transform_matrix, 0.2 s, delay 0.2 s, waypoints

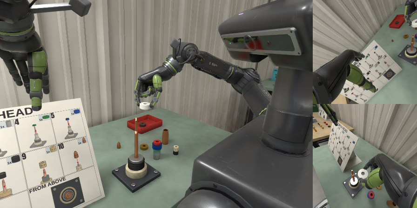R 415 -48 244, -24 44 -87, 88 47 0, 18, tips 15 23 124, 15 67 125, 7 45 63, -10 42 56, -22 42 51. L 411 245 318, 2 0 -100, -94 34 -1, 96, tips 15 12 123, 21 -106 124, 4 -106 125, -13 -107 122, -28 -104 102. Base. Camera -25 335 429, 68 -67 -30, -70 -72 3
right matrix: -0.405 0.883 -0.236 0.415 0.766 0.469 0.439 -0.048 0.498 -0.003 -0.867 0.244; gripper: 0.018; thumb: 0.015 0.023 0.124; index: 0.015 0.067 0.125; middle: 0.007 0.045 0.063; ring: -0.010 0.042 0.056; little: -0.022 0.042 0.051
left matrix: -0.335 -0.942 0.016 0.411 -0.942 0.335 0.002 0.245 -0.007 -0.014 -1.000 0.318; gripper: 0.096; thumb: 0.015 0.012 0.123; index: 0.021 -0.106 0.124; middle: 0.004 -0.106 0.125; ring: -0.013 -0.107 0.122; little: -0.028 -0.104 0.102
base: 0.000 0.000 0.000

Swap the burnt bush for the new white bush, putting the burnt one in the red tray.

right matrix: -0.407 0.882 -0.238 0.401 0.764 0.471 0.440 -0.002 0.501 -0.002 -0.866 0.241; gripper: 0.002; thumb: 0.015 0.034 0.121; index: 0.016 0.056 0.122; ring: -0.010 0.041 0.057; little: -0.021 0.041 0.051
left matrix: -0.335 -0.942 0.016 0.411 -0.942 0.335 0.002 0.245 -0.007 -0.015 -1.000 0.318
